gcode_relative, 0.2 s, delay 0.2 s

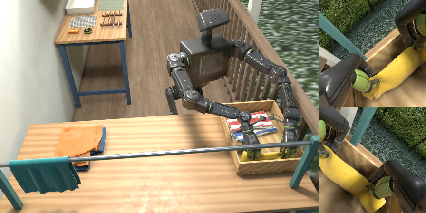R 673 -22 878, 19 4 -98, 97 -13 19, 3, tips 18 30 124, 22 50 125, 4 48 126, -12 47 122, -27 49 109. L 718 119 877, 13 -16 -98, -86 47 -19, 5, tips 16 -29 125, 18 -49 125, 3 -47 126, -13 -47 121, -28 -49 109. Base. Camera 1416 -824 2119, -70 26 -66, 36 93 -3

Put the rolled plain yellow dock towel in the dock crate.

T1 G91 G1 X0.1 Y0.3 Z-1.1 A0.0 B0.0 C0.0 S0.1
T2 G91 G1 X-0.2 Y-0.4 Z-1.6 A0.0 B0.0 C0.0 S0.0
